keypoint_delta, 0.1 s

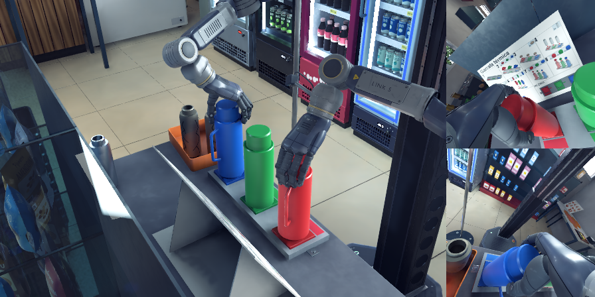R -20 631 1102, 0 100 0, 99 0 17, 72, tips 15 1 124, 21 88 125, 4 87 125, -13 84 122, -27 84 109. L 130 632 843, 0 100 0, 71 0 70, 69, tips 16 -6 124, 21 -91 125, 4 -90 125, -12 -86 121, -28 -87 109. Base. Camera 844, -3 55 83, 100 6 0

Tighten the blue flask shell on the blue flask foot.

R501500500517501531483501471t501525500i499486499m500492499r500498500l500499500 L500500499506500463494500537t500476498i500516500m500510499r500501500l500501500 B500500500
